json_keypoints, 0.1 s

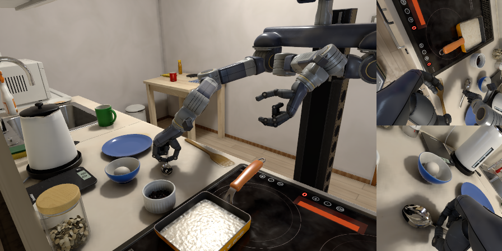R 703 -223 6, 0 0 -100, 71 -70 0, 0, tips 17 36 106, 19 51 107, 6 43 68, -10 41 61, -21 40 55. L 492 14 192, 47 -85 -22, -31 -39 87, 50, tips 15 -14 124, 24 -79 125, 6 -79 125, -10 -40 66, -21 -39 60. Camera 1151 387 447, -63 -68 -38, -72 69 -6
{"right": {"points": [702.4, -223.1, 125.7, 695.4, -215.6, 5.7, 709.7, -229.7, 5.7], "thumb": [17.4, 36.1, 105.5], "index": [19.3, 50.9, 107.0], "middle": [6.3, 43.4, 67.9], "ring": [-10.3, 40.7, 60.7], "little": [-21.3, 40.5, 54.7]}, "left": {"points": [435.1, 116.0, 218.0, 481.1, -0.2, 222.4, 503.0, 27.3, 161.8], "thumb": [15.0, -14.2, 124.2], "index": [23.9, -79.0, 125.4], "middle": [6.0, -79.5, 125.3], "ring": [-9.7, -39.8, 65.8], "little": [-20.8, -39.0, 59.5]}}

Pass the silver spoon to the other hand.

{"right": {"points": [702.2, -223.5, 142.4, 695.4, -216.1, 22.5, 709.6, -230.2, 22.4], "thumb": [18.4, 39.1, 104.4], "index": [19.3, 48.9, 105.8], "middle": [6.2, 43.3, 68.4], "ring": [-10.5, 41.0, 60.7], "little": [-21.2, 40.3, 55.6]}, "left": {"points": [435.0, 116.1, 218.1, 481.0, -0.2, 222.7, 503.0, 27.5, 161.7], "thumb": [15.2, -13.4, 124.4], "index": [23.8, -79.1, 125.5], "ring": [-9.7, -39.8, 65.6], "little": [-20.6, -39.0, 59.7]}}
